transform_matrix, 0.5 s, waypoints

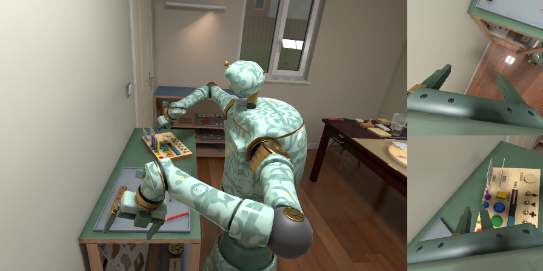R 468 -420 178, 55 -40 -74, -65 -76 -8, 20. L 485 372 221, 42 -9 -90, -90 -16 -41, 105. Base. Camera 367 873 735, -11 -90 -41, -99 10 6
right matrix: 0.525 -0.650 0.549 0.468 -0.522 -0.756 -0.396 -0.420 0.672 -0.079 -0.736 0.178; gripper: 0.020
left matrix: 0.108 -0.900 0.423 0.485 -0.983 -0.160 -0.088 0.372 0.147 -0.407 -0.902 0.221; gripper: 0.105
base: 0.000 0.000 0.000

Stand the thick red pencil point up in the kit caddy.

right matrix: 0.176 -0.941 0.290 0.466 -0.779 -0.313 -0.542 -0.282 0.601 -0.130 -0.788 0.145
left matrix: 0.108 -0.900 0.423 0.486 -0.983 -0.160 -0.088 0.372 0.147 -0.407 -0.902 0.220
